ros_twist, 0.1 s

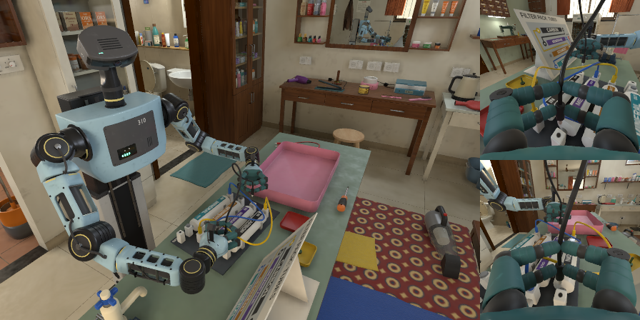R 489 28 134, -21 98 -7, 98 21 0, 0, tips 19 -7 109, 19 9 110, -19 11 109, -19 -12 109. L 452 242 132, 54 -83 -14, -84 -54 0, 1, tips 19 10 109, 19 -7 107, -19 -12 108, -19 13 108. Base. Camera 914 -516 764, -49 72 -49, 83 56 -1

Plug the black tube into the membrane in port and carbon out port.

right_twist: {linear: {x: 0.000, y: -0.008, z: -0.008}, angular: {x: 0.00, y: 0.00, z: 0.00}}
right_gripper: {position: 0.000}
right_thumb: {thumb_x: 0.000, thumb_y: 0.000, thumb_z: 0.000}
right_index: {index_x: 0.000, index_y: 0.000, index_z: 0.000}
right_middle: {middle_x: 0.000, middle_y: 0.000, middle_z: 0.000}
right_ring: {ring_x: 0.000, ring_y: 0.000, ring_z: 0.000}
left_twist: {linear: {x: 0.006, y: -0.001, z: -0.006}, angular: {x: 0.00, y: 0.00, z: 0.00}}
left_gripper: {position: 0.000}
left_thumb: {thumb_x: 0.000, thumb_y: 0.000, thumb_z: 0.000}
left_index: {index_x: 0.000, index_y: 0.000, index_z: 0.000}
left_middle: {middle_x: 0.000, middle_y: 0.000, middle_z: 0.000}
left_ring: {ring_x: 0.000, ring_y: 0.000, ring_z: 0.000}
cmd_vel: {linear: {x: 0.000, y: 0.000}, angular: {z: 0.00}}
